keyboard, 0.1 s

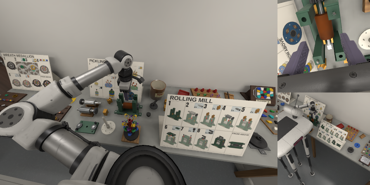R -67 412 386, 0 100 1, -12 1 -99, 58. Base. Head 9 46. Camera 1458, 0 72 70, 100 0 0

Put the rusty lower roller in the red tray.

> f13
